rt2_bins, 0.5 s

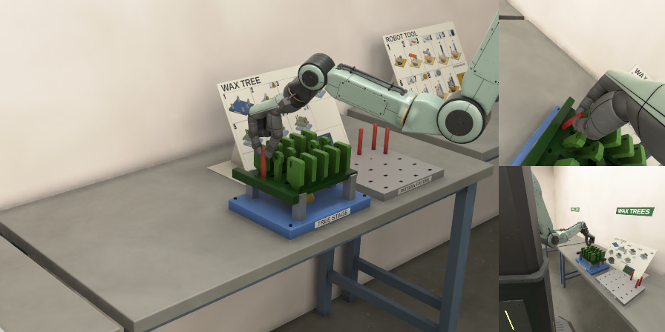R 516 -413 155, 3 -5 -100, 54 -84 5, 0, tips 19 43 148, 23 67 150, 8 54 77, -13 51 68. Base. Camera 1071 1332 863, -26 -89 -38, -96 28 2

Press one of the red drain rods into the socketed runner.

0 128 128 120 128 128 128 255 128 128 128 128 128 128 128 128 127 128 128 128 128 128 128
